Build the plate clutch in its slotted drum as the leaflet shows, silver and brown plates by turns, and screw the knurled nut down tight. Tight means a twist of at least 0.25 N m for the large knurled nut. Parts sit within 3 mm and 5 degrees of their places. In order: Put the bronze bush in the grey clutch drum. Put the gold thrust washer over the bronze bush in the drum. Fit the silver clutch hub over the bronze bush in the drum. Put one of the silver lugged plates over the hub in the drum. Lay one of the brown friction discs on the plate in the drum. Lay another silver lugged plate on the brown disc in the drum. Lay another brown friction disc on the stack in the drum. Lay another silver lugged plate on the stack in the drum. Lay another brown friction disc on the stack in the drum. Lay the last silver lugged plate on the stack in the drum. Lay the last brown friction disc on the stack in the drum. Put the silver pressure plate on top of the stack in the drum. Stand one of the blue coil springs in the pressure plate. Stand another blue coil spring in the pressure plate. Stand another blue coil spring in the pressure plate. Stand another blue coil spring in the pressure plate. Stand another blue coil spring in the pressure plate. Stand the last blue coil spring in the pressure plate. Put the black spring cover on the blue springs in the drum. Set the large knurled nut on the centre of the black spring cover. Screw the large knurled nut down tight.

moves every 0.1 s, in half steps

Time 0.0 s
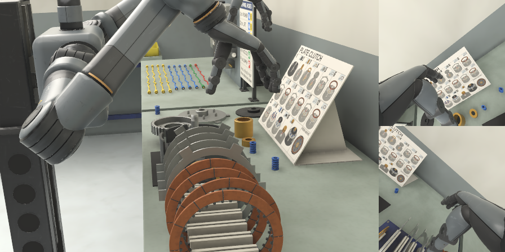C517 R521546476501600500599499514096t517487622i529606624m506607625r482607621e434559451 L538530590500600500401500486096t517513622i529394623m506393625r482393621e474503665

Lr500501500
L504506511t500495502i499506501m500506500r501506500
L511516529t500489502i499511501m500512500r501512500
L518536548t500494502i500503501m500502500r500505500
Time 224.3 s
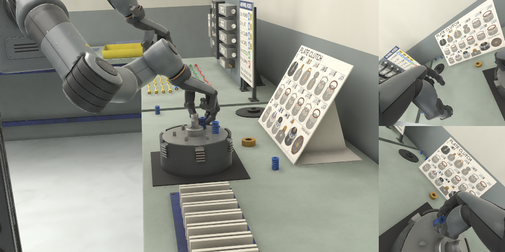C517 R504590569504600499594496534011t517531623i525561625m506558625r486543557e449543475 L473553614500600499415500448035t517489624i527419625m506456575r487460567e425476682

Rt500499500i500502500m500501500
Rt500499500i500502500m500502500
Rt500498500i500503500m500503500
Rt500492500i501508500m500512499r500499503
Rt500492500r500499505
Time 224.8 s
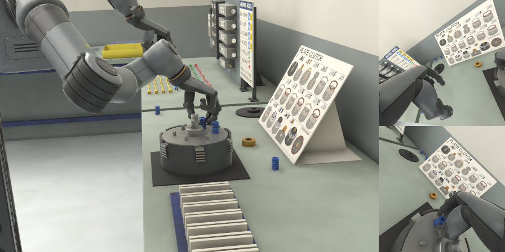C517 R504590569504600498594496534025t517526623i525567625m506567625r487542558e449543475 L473553614500600499415500448035t517489624i527419625m506456575r487460567e425476682

Rt500495500r500499505
Rt500499500m500502500r500499506
Rr500499505
hold
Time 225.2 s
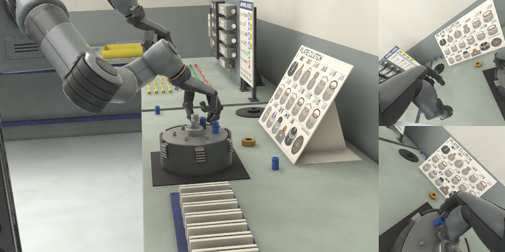C517 R504590569504600499594496534031t517523623i526570625m506571624r487540565e449543475 L473553614500600499415500448035t517489624i527419625m506456575r487460567e425476682

R498486499
R498458499r500500501
R512440492
R540444479
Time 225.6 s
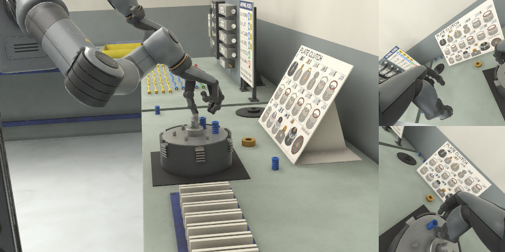C517 R506581568504600499594496534031t517523623i526570625m506571624r487540567e450540474 L473553614500600499415500448035t517489624i527419625m506456575r487460567e425476682

R567464464501500503500
R587488454
R594510448501500503500
R592524447500500504500
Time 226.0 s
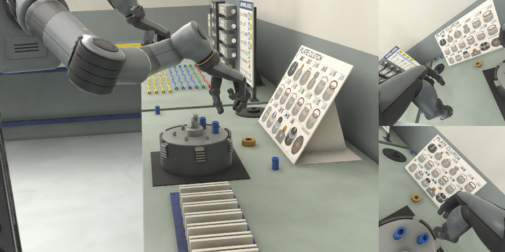C517 R522579559502600499594498534031t517523623i526570625m506571624r487540567e452534472 L473553614500600499415500448035t517489624i527419625m506456575r487460567e425476682

R588536450501500503500
R582552454502500501500e510504511
R576566458e512512517
R573572460500500500500
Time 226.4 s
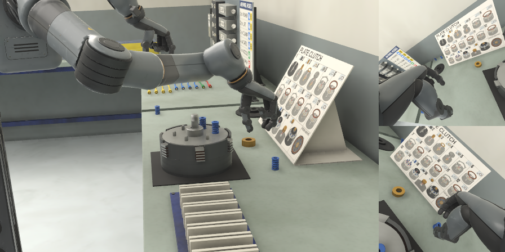C517 R540590548500600500594500534031t517523623i526570625m506571624r487540567e455534474 L473553614501600499415500448035t517489624i527419625m506456575r487460567e425476682

R561570466
R541562477
R523546488
R508522497
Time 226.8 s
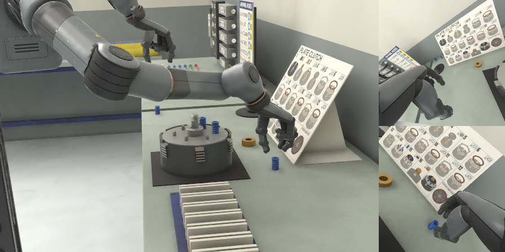C517 R551603543500600500594500534031t517523623i526570625m506571624r487540567e457538480 L473553614500600500415500448035t517489624i527419625m506456575r487460567e425476682

hold
hold
hold
hold
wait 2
